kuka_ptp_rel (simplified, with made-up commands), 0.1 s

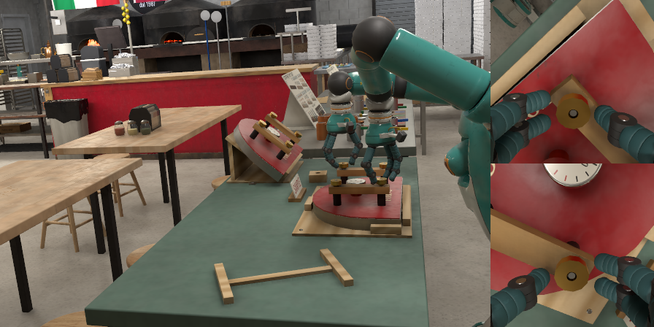R joints 93 71 -57 111 -85 97 -147, 470 -220 114, 0 0 -100, 88 47 0, 38, tips 0 -28 146, 12 27 147, -12 27 147. L joints 143 36 -103 114 -63 61 141, 351 -34 114, 0 0 -100, 69 72 0, 37, tips 0 28 145, 12 -26 147, -12 -26 147. Torso joints 421. Base. Camera 285 1494 522, 27 -94 -22, -96 -26 -8

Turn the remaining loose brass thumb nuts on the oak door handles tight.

R: PTP_REL {A1 -0.33, A2 -0.10, A3 -0.01, A4 -0.01, A5 -0.19, A6 -0.14, A7 -4.89}
R: GRIP(38.2)
L: PTP_REL {A1 0.67, A2 -0.42, A3 -1.16, A4 0.00, A5 0.58, A6 -1.12, A7 3.93}
L: GRIP(37.0)
